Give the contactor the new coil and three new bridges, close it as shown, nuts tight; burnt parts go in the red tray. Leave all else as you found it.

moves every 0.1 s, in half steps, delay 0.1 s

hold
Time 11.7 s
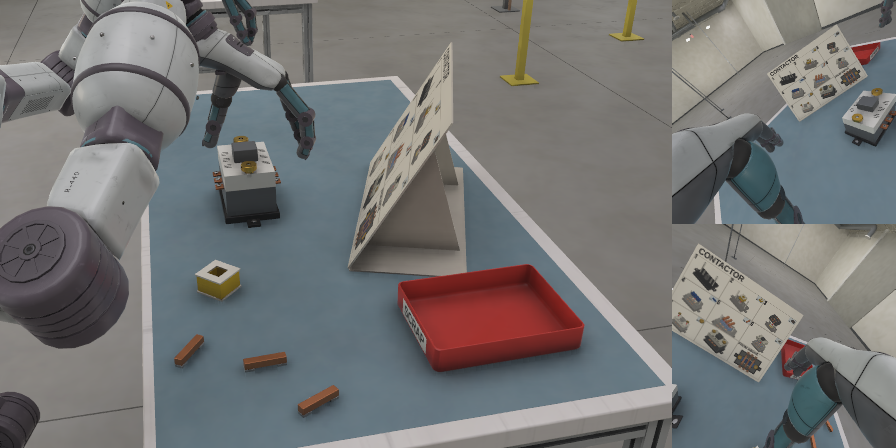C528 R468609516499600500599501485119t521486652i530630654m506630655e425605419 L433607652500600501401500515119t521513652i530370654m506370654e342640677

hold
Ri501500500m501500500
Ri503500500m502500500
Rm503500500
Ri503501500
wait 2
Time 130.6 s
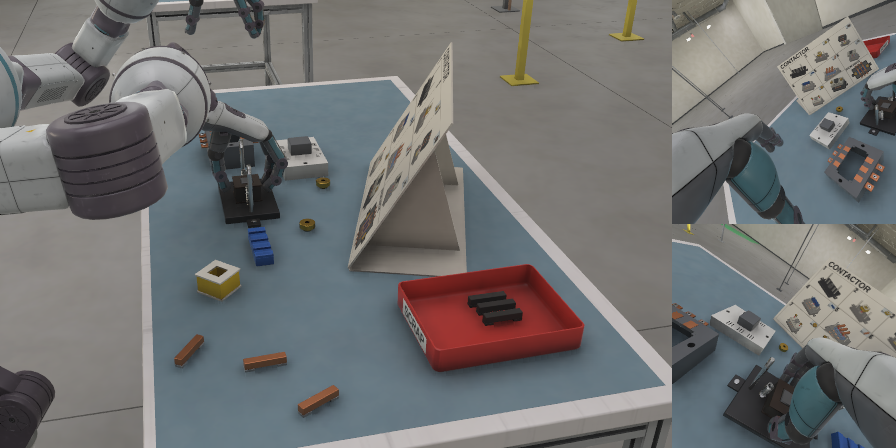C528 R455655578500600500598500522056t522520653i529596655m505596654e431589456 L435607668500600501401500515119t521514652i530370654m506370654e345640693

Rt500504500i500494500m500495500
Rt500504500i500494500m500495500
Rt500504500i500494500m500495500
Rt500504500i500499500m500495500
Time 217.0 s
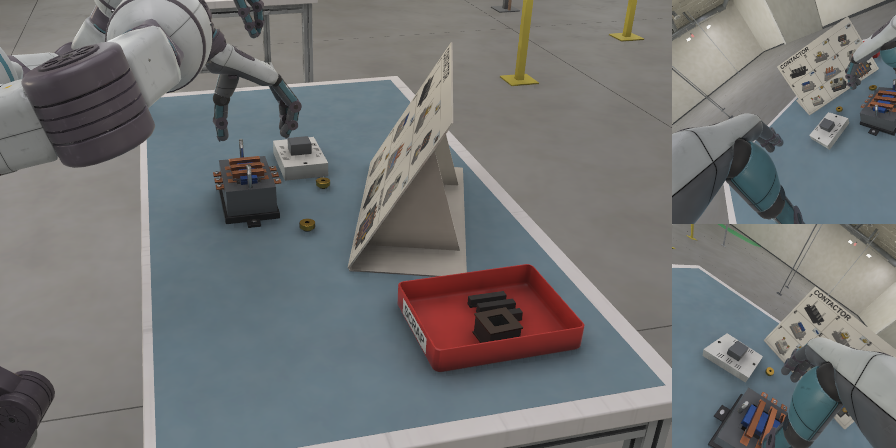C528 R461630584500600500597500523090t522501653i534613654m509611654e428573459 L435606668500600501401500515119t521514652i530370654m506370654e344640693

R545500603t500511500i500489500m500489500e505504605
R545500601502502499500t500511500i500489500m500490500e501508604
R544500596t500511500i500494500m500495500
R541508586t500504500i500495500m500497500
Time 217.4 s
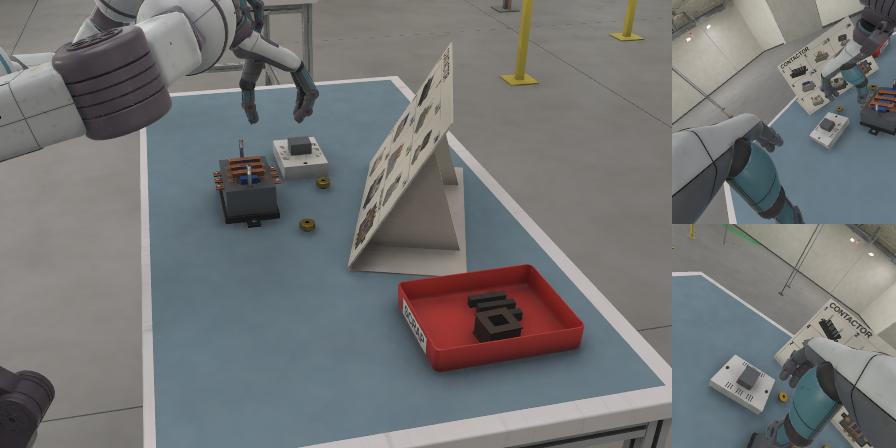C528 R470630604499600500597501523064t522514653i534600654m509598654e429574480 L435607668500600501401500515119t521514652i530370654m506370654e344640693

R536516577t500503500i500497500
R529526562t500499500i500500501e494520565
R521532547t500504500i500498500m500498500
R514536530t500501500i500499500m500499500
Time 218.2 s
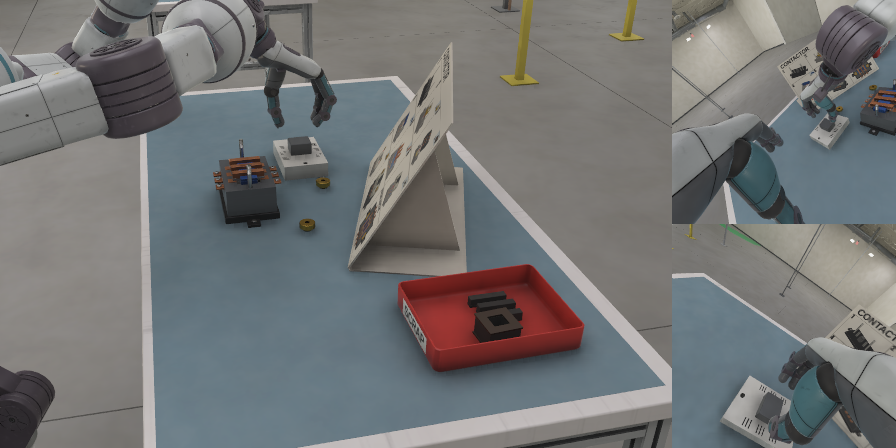C528 R478641621500600500597500523055t522520653i533596655m509595654e428582501 L435607668500600501401500515119t521514652i530370654m506370654e344640693

R500500500
hold
hold
R500516500
R500532500
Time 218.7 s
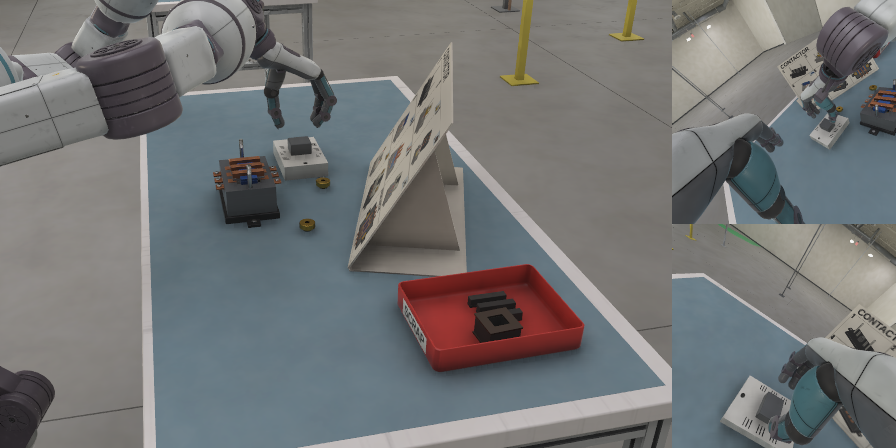C528 R478641622500600500597500523055t522520653i533595655m509596654e428583501 L435607668500600501401500515119t521514652i530370654m506370654e344640693

R501546502e506536500 Le500502500
R501548502e509550498
R501544502e507548496
R500536500e504528499
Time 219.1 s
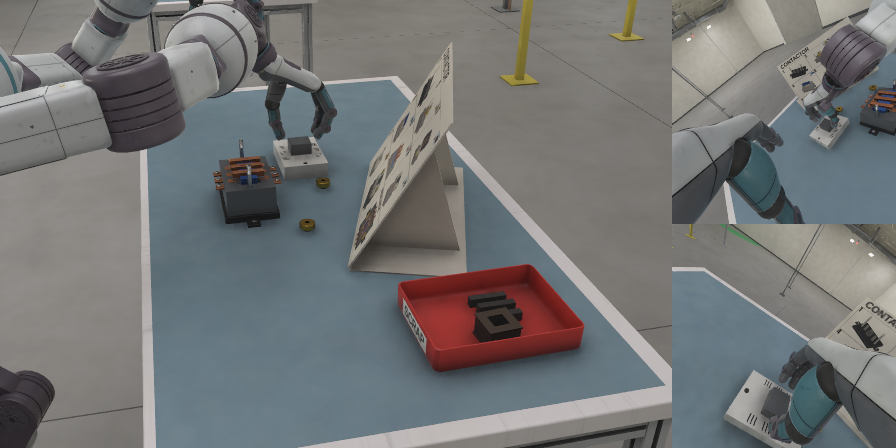C528 R479649622500600500597500523055t522520653i533595655m509596654e429589501 L435607668500600500401500515119t521514652i530370654m506370654e344640693

R500520500e501510502
Re500502500
hold
hold
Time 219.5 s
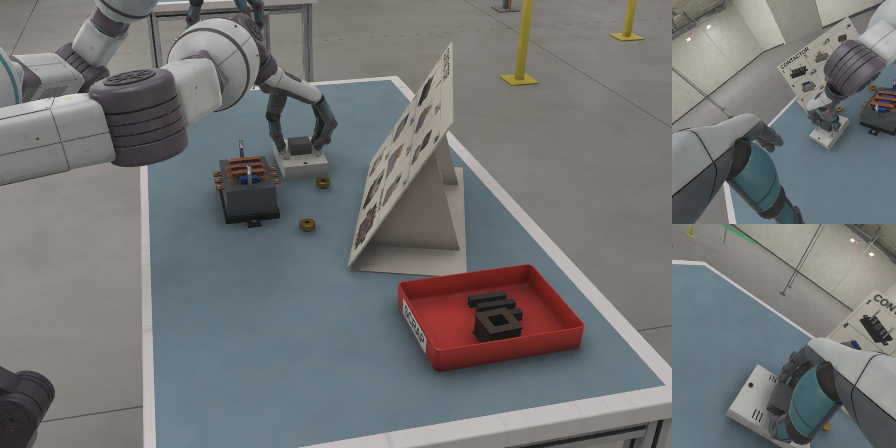C528 R479653622500600500597500523055t522520653i533595655m509596654e430593501 L435606668500600501401500515119t521514652i530370654m506370654e344640693

hold
Rt500503500i500497500m500497500
Rt500505500i500495500m500495500
R500500500i500495500
Rt500504500i500495500m500495500
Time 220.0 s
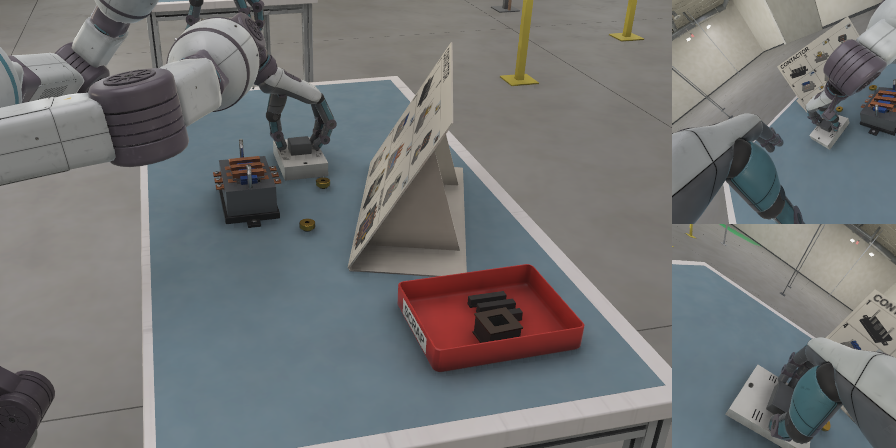C528 R479653622500600500597500523048t522523653i533592655m509592654e430593501 L435607668500600501401500515119t521514652i530370654m506370654e344640693

Rt499504500i500495500m500495500
Ri500499500
Rt500499500i500501500m500499500
Rt501510498i500495499m500496499
Rt502521495i499489498m500491497
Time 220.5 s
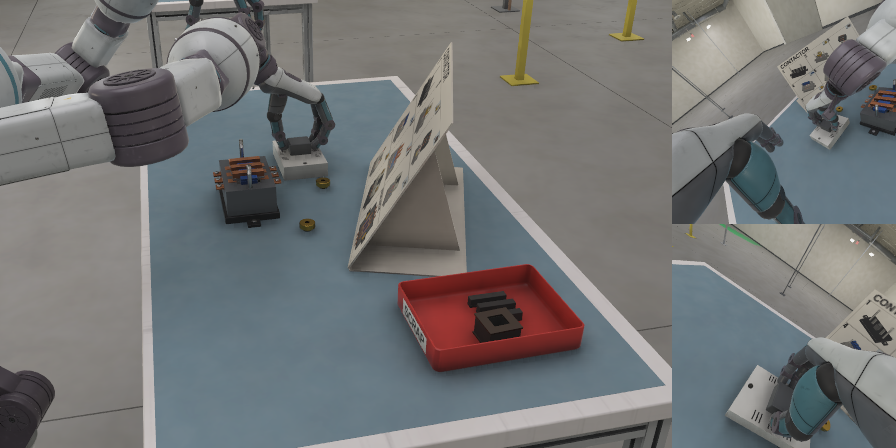C528 R479653622500600500597500523043t521526653i534589655m509588655e430593501 L435607668500600501401500515119t521514652i530370654m506370654e344640693

Rt502529492i499485496m500487495
R500494500
R500484500t502528493i498485497m499486496
R500464500
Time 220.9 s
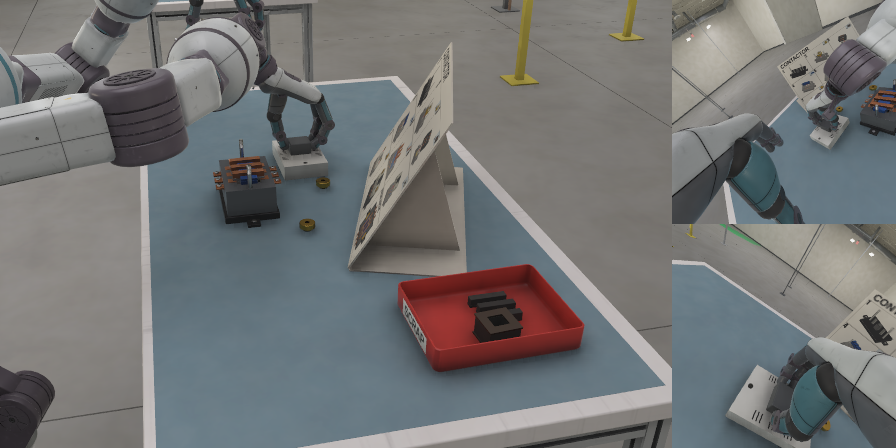C528 R479653622500600500597500523038t521529653i534587654m509587654e430593501 L435607668500600501401500515119t521514652i530370654m506370654e344640693

R499442498
R496420493t503528492
R493404485e494448490
R489402475e494444474
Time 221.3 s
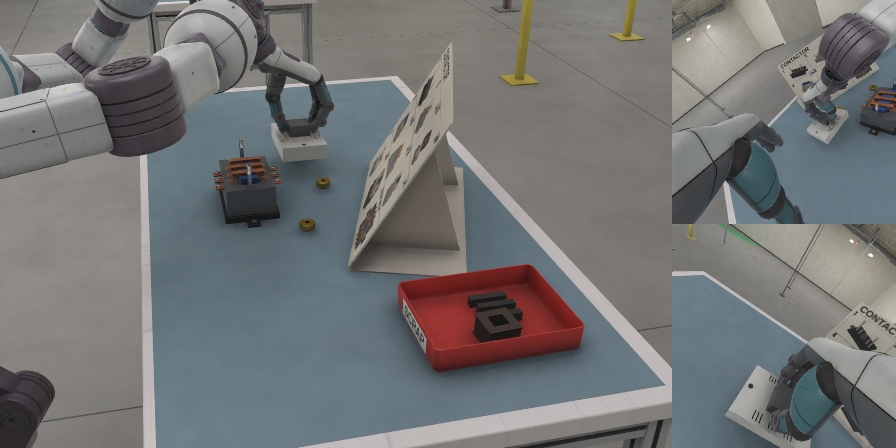C528 R478641621500600500597500523038t521529653i533587655m509587654e429588501 L435607668500600500401500515119t521514652i530370654m506370654e344640693

R482408466e495444465
R475430451e499456452
R469448438e494442434
R460470421e493442417
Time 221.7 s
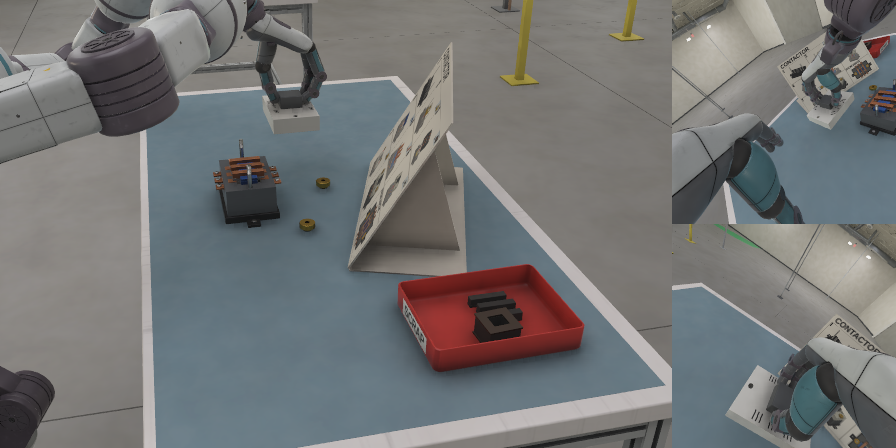C528 R474624613501600501597499522038t522529653i533587655m509587654e428578494 L435607668500600500401500515119t521514652i530370654m506370654e344640693

R453480409e494456403
R449490402e497478400
R449490399500502503500e500500401
R453492406e500510409
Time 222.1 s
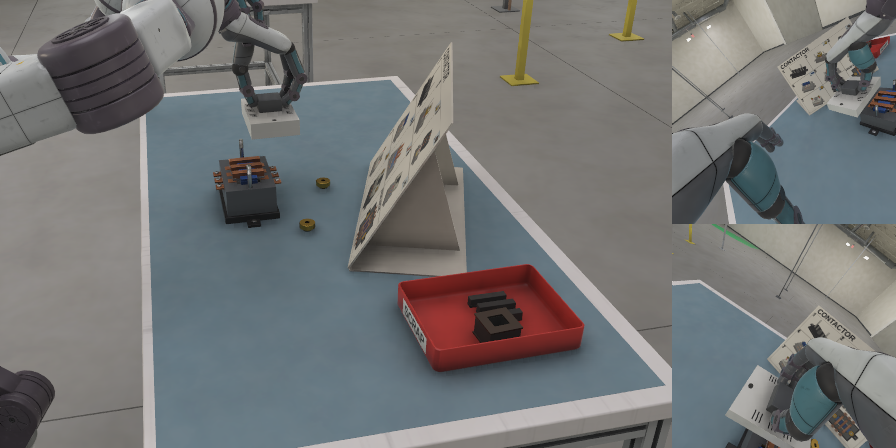C528 R465620595501600501597499522038t522529653i533587655m509587654e427569475 L435607668500600500401500515119t521514652i530370654m506370654e344640693

R459494417e496506420
R469500438e494502440
R477512457e495504457
R487526475e501514476
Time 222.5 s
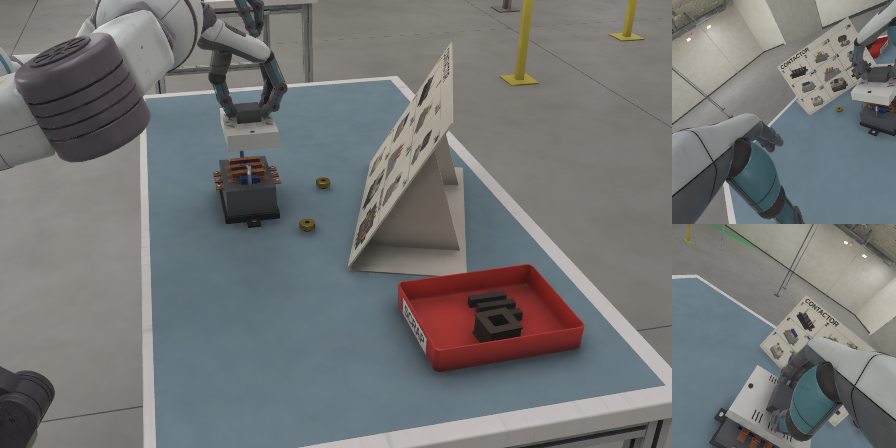C528 R457620580501600501598499522038t522529653i533587655m509587654e427570458 L435607668500600500401500515119t521514652i530370654m506370654e344640693

R495532488e503514487
R500528497e503512495
R498516501
hold
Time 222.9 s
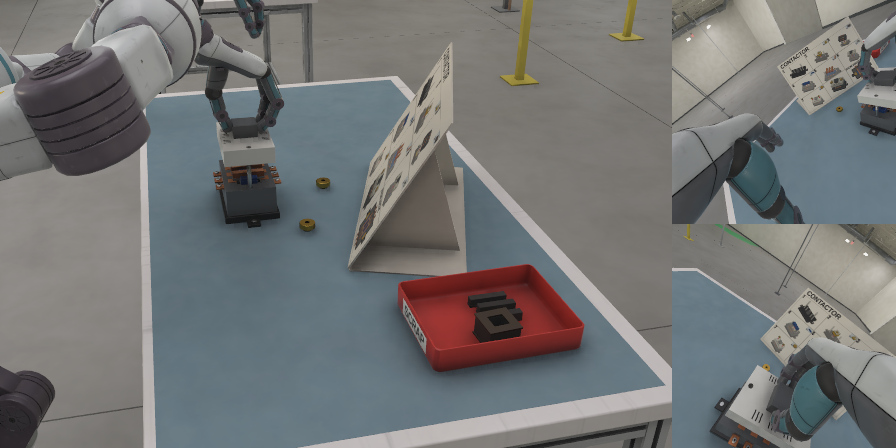C528 R456626577500600501598500522038t522529653i533587655m509587654e427573455 L435607668500600500401500515119t521514652i530370654m506370654e344640693

hold
hold
hold
hold
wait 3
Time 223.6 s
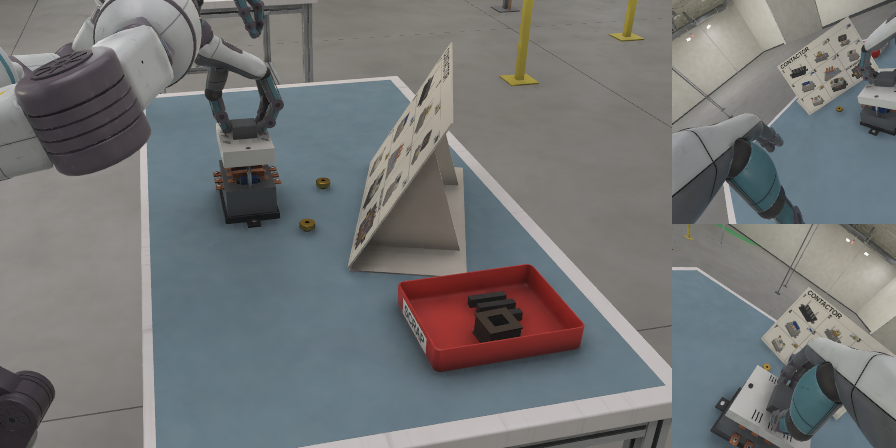C528 R456626578500600501598500522038t522529653i533587655m509587654e427573455 L435607668500600501401500515119t521514652i530370654m506370654e345640693

hold
R498502501
R500506503500500497500
R500512503
R498512501
R500508500
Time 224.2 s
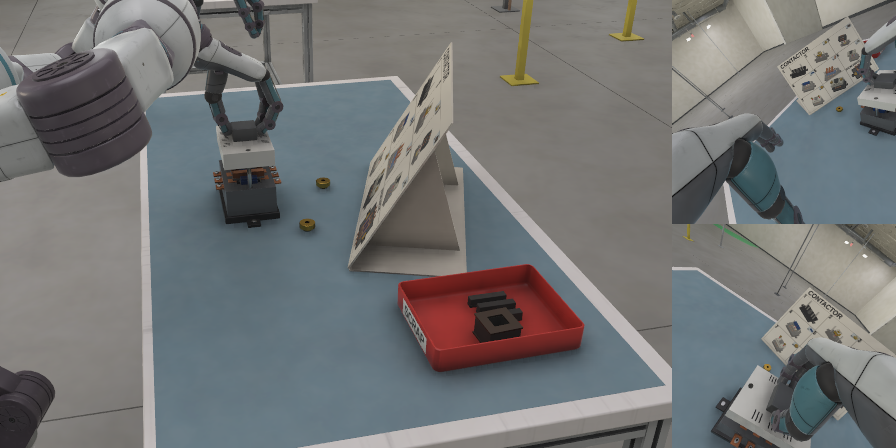C528 R456627578501600501598499522038t522529653i533587655m509587654e427574455 L435607668500600501401500515119t521514652i530370654m506370654e345640693

hold
hold
hold
R500516500
R500534500
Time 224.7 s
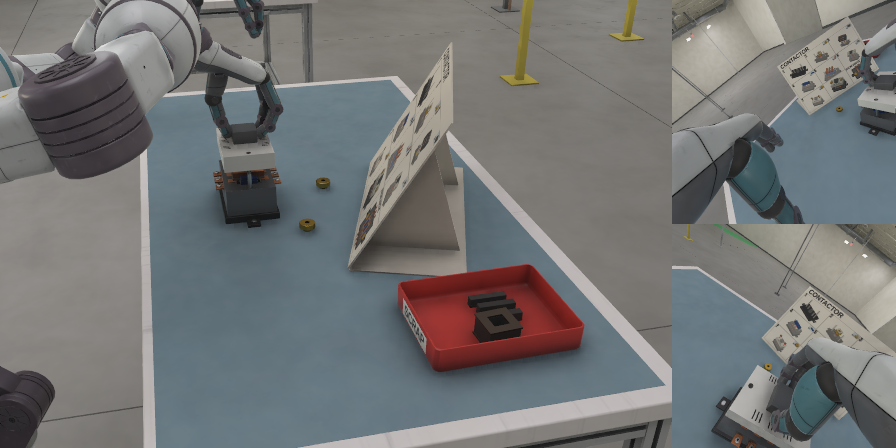C528 R456628578501600501598499522038t522529653i533587655m509587654e427574455 L435607668500600501401500515119t521514652i530370654m506370654e345640693

R500542500
R500534500e503510500
R500524500
R500518500
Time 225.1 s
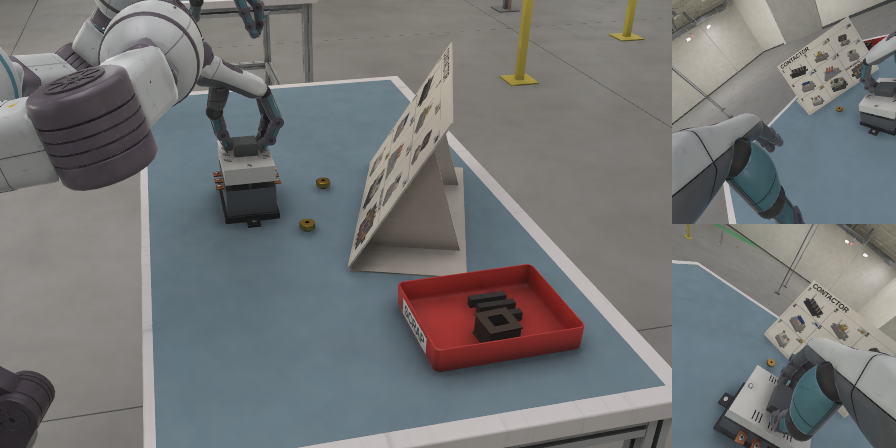C528 R456635578501600501598499522038t522529653i533587655m509587654e428578455 L435607668500600501401500515119t521514652i530370654m506370654e344640693

R500510500
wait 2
Rt502521495i499489497m500489496
Rt501507499i500496499m500496499
R500500500t500499500i500501500m500501500
R500498500
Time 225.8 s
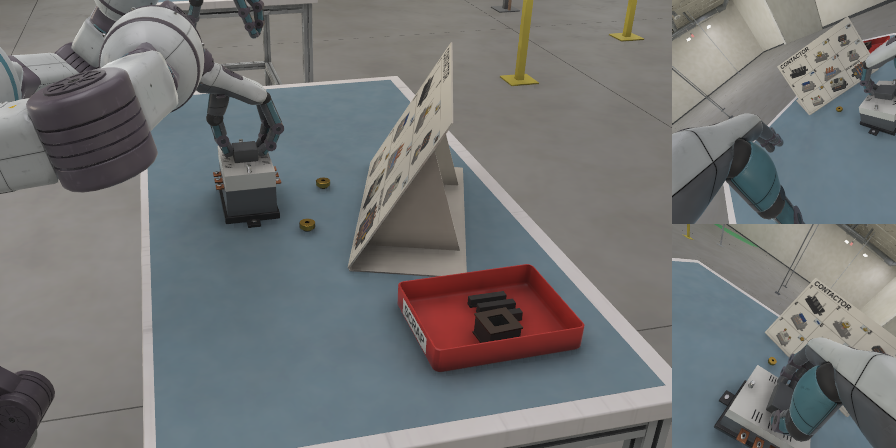C528 R456637578501600501598499522039t522528653i533587655m509587654e429579455 L435607668500600501401500515119t521514652i530370654m506370654e344640693

R500484500i500501500m500501500
R500468500t500500499i500501500m500501500
R507454502t500498500i500503500m500503500
R515454506t500494500i500506500m500506500
